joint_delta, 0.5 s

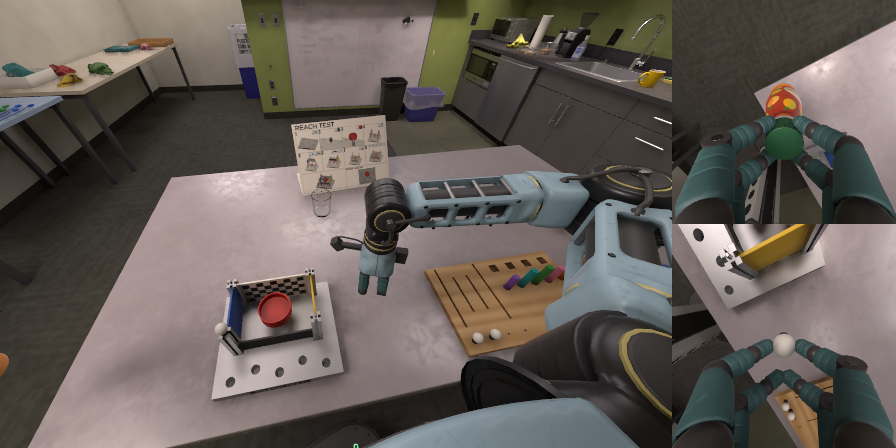R joints 94 71 -100 134 -94 85 -79, 349 -230 962, 0 -1 -100, 79 -61 0, 19, tips 19 -17 130, 19 18 131, -19 5 129, -19 -7 129. L joints 112 65 -92 71 -87 110 -36, 491 471 1146, 0 0 -100, 74 -67 0, 16, tips 19 16 130, 19 -16 130, -19 -13 130, -19 12 130. Torso joints 723. Base. Camera 128 -34 1426, 64 -31 -71, -43 -90 0

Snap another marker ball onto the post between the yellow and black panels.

R488241503436502477678485t500509497i500484494m500489494r500511494 L502500501502501503502485t499475487i507536476m508528483r508471482 B500500500
